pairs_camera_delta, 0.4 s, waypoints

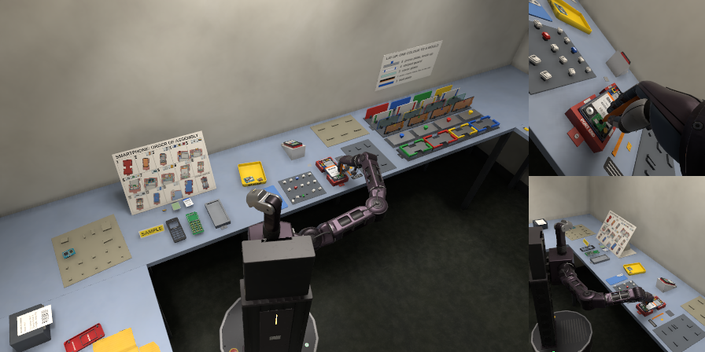R 390 -28 1964, -7 58 81, -66 -64 40, 0, tips 13 35 103, 22 48 106, 4 46 105, -9 36 47, -18 35 43. Base. Camera 2276, 1 -70 -72

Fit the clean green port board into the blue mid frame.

position x=-2 y=+4 z=+4 rotation rx=+0.0 ry=-0.1 rz=-0.1 thumb thumb_x=+0 thumb_y=+8 thumb_z=-3 index index_x=-2 index_y=-6 index_z=-2 middle middle_x=+0 middle_y=-4 middle_z=-2 ring ring_x=+0 ring_y=+0 ring_z=+0 little little_x=+0 little_y=+0 little_z=+0 | base forward=+0 left=+0 turn_left=+0.0
